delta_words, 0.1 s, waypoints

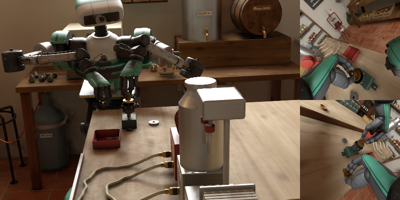R -221 567 1856, 0 100 1, 69 1 -72, 13, tips 15 29 124, 23 58 126, 7 56 125, -10 43 56, -22 42 51. L -108 502 1749, 0 100 0, 40 0 92, 14, tips 15 -31 124, 24 -62 125, 6 -59 125, -10 -41 61, -21 -40 55. Base. Camera 640, -1 29 96, 100 4 0

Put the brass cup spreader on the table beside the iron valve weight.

R right 0 tipaway 0 close 13t502509498i499493497m500500499r500500500l501499501 L right 1 up 44 near 1 tipaway 0 close 13t501488497i499506498m500503498r500499496l500499497 B500500500
